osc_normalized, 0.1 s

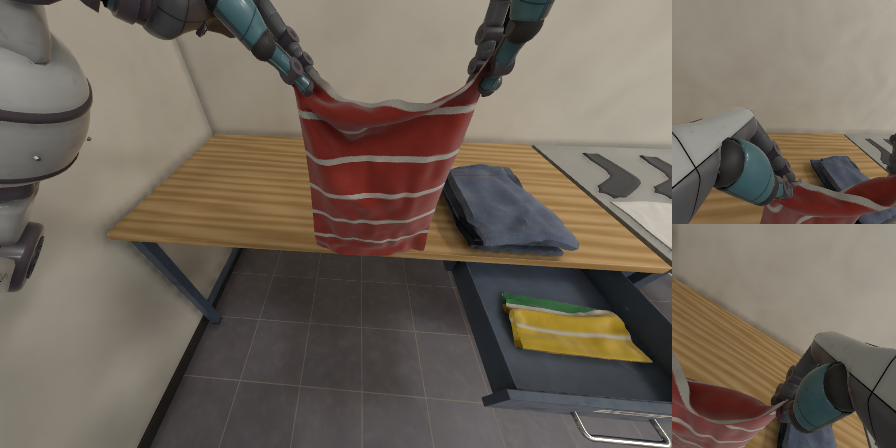R 595 -159 1257, 11 4 -99, 99 0 11, 0, tips 19 53 153, 32 63 155, 7 62 153. L 595 84 1252, 10 -71 -70, -99 -1 -13, 0, tips 19 -52 154, 29 -64 155, 5 -64 155. Base. Head 5 45. Camera 235 7 1328, 70 6 -71, 9 -100 0

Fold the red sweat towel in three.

[-0.006, -0.009, -0.005, 0.004, 0.006, 0.000, 1.00, 0.000, 0.000, 0.000, 0.000, 0.000, 0.000, 0.000, 0.000, 0.000, -0.011, 0.002, -0.012, 0.000, 0.000, 0.000, 1.00, 0.000, 0.000, 0.000, 0.000, 0.000, 0.000, 0.000, 0.000, 0.000, 0.000, 0.000, 0.000, 0.000, 0.000]
